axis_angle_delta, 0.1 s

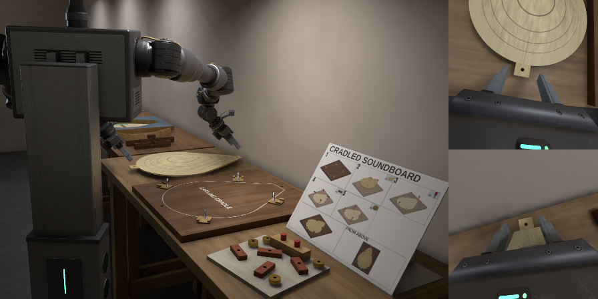R 667 -503 89, 28 -61 -74, -91 -42 0, 62. L 456 -53 76, 25 -54 -80, -91 -42 0, 62. Base. Camera -1340 -453 593, 97 0 -26, 1 -100 4

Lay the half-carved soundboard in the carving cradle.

right position: -0.2 0.0 -1.3; rotation: 0.82 -0.34 0.46 0.4
left position: -0.1 -0.1 0.0; rotation: 0.30 -0.60 0.74 0.4
base: 0.0 0.0 0.0
